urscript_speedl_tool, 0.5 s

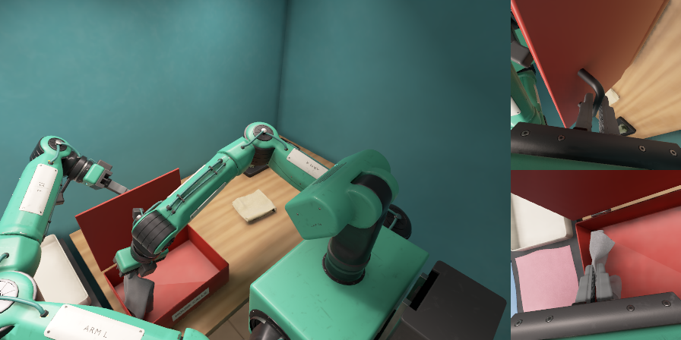R -294 691 452, -45 89 10, 70 28 66, 4. L -328 567 612, 75 66 6, -56 58 59, 10. Base. Camera 841, 2 61 79, 100 -3 0

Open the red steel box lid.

speedl(in_tool([-0.014, 0.081, 0.036, 0.00, 0.00, 0.00]), a=5) # right
rq_move(246) # right
speedl(in_tool([0.000, 0.000, 0.000, 0.00, 0.00, 0.00]), a=5) # left
rq_move(235) # left
set_base([0.000, 0.000, 0.000])
